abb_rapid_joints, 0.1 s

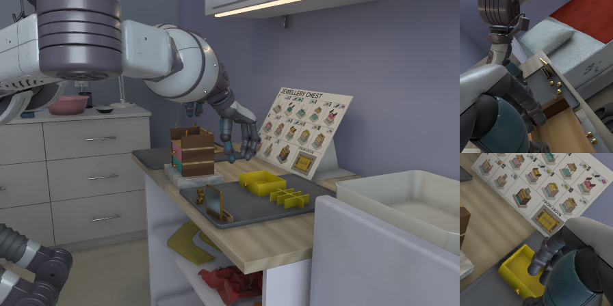R joints 142 52 -110 118 70 -47 44, 724 -104 119, 3 3 -100, 84 55 4, 29, tips 21 33 153, 34 85 155, 9 81 155. L joints 142 58 -96 122 113 -54 -17, 606 97 220, 0 -4 -100, -23 97 -4, 23, tips 22 -36 153, 34 -80 155, 9 -80 154. Torso joints 290. Base. Camera 529 -1208 388, 15 96 -23, 99 -15 0
T_ROB_R: MoveAbsJ [141.9,51.9,-109.7,118.2,69.5,-47.0,43.6], vmax, fine, tool0;
T_ROB_R: g_MoveTo 29.2;
T_ROB_R: Set_thumb [21.4,33.4,153.3];
T_ROB_R: Set_index [33.7,84.8,154.6];
T_ROB_R: Set_middle [8.7,81.1,154.6];
T_ROB_L: MoveAbsJ [142.3,58.5,-96.3,121.5,112.9,-54.3,-16.9], vmax, fine, tool0;
T_ROB_L: g_MoveTo 23.3;
T_ROB_L: Set_thumb [21.5,-36.1,153.2];
T_ROB_L: Set_index [33.7,-79.8,154.8];
T_ROB_L: Set_middle [8.7,-79.8,154.3];
Set_torso [289.6];
Set_base [0.0,0.0,0.0];

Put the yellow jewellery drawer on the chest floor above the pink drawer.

T_ROB_R: MoveAbsJ [138.0,47.5,-109.4,117.8,57.0,-52.3,61.5], vmax, fine, tool0;
T_ROB_R: g_MoveTo 20.7;
T_ROB_R: Set_thumb [21.4,36.4,153.3];
T_ROB_R: Set_index [33.7,79.8,154.6];
T_ROB_R: Set_middle [8.7,77.1,154.6];
T_ROB_L: MoveAbsJ [142.1,65.4,-95.7,121.2,116.0,-58.3,-24.2], vmax, fine, tool0;
T_ROB_L: g_MoveTo 23.2;
T_ROB_L: Set_thumb [21.5,-36.4,153.2];
T_ROB_L: Set_index [33.6,-79.1,154.8];
T_ROB_L: Set_middle [8.6,-79.0,154.3];
Set_base [0.0,-0.1,0.0];
